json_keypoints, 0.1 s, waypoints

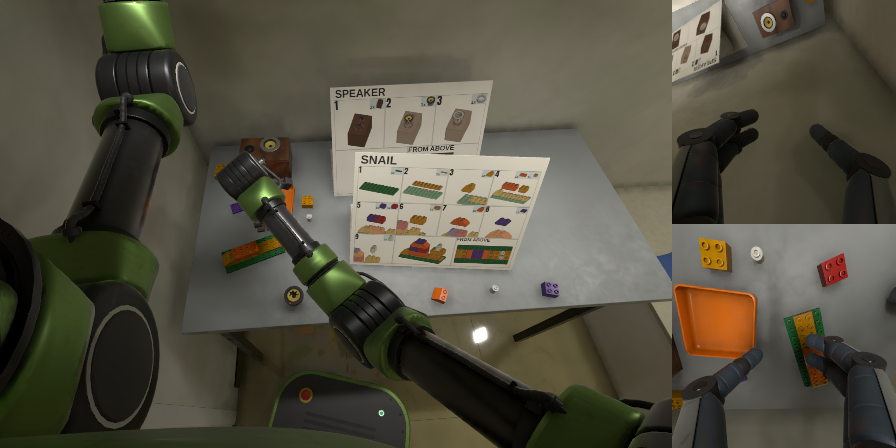R 501 285 853, -4 -3 -100, -92 -40 5, 46, tips 0 -32 145, 12 32 147, -12 31 146. L 737 459 1336, 45 -14 -88, 17 98 -7, 56, tips 0 37 146, 12 -36 147, -12 -36 147. Base. Head 12 59. Camera 101 17 1560, 50 10 -86, 21 -98 0
{"right": {"points": [505.5, 288.9, 973.1, 531.7, 298.4, 851.8, 470.7, 272.1, 854.7], "thumb": [0.0, -32.2, 145.3], "index": [11.5, 31.6, 146.6], "middle": [-11.5, 31.1, 146.2]}, "left": {"points": [682.3, 476.0, 1441.6, 743.4, 496.1, 1333.4, 730.4, 421.7, 1338.7], "thumb": [0.0, 37.0, 145.5], "index": [11.5, -35.9, 146.9], "middle": [-11.5, -35.7, 146.8]}, "base": [0.0, 0.0, 0.000], "head": [0.208, 1.030]}

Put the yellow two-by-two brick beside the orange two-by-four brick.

{"right": {"points": [578.4, 243.4, 974.1, 608.7, 249.9, 853.4, 544.7, 231.3, 854.8], "thumb": [0.0, -32.8, 145.4], "index": [11.5, 31.7, 146.9], "middle": [-11.5, 31.2, 146.1]}, "left": {"points": [681.5, 475.8, 1441.9, 742.9, 496.1, 1334.0, 730.6, 421.6, 1339.5], "thumb": [0.0, 36.7, 146.1], "index": [11.5, -37.3, 146.9], "middle": [-11.5, -36.2, 146.9]}, "base": [0.4, -0.2, 0.000], "head": [0.207, 1.030]}
